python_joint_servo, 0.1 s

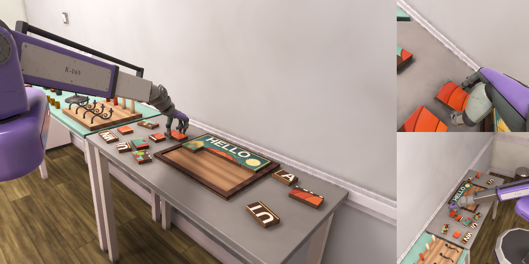R joints -42 68 174 -22 -35 36, 599 462 748, 0 0 -100, 94 35 0, 50, tips 15 11 122, 24 74 124, 6 79 123, -8 31 78, -18 32 70. Torso joints 692. Base. Camera 230 -632 1258, 36 84 -40, 92 -39 2
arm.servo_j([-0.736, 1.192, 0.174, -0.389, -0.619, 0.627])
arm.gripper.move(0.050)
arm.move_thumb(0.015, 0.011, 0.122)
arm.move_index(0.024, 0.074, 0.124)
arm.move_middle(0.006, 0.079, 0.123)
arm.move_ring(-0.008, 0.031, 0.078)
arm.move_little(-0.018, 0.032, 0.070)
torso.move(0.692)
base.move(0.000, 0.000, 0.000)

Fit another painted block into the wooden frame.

arm.gripper.move(0.032)
arm.move_thumb(0.016, 0.026, 0.120)
arm.move_index(0.023, 0.069, 0.123)
arm.move_middle(0.006, 0.073, 0.122)
arm.move_ring(-0.008, 0.030, 0.074)
arm.move_little(-0.017, 0.031, 0.066)
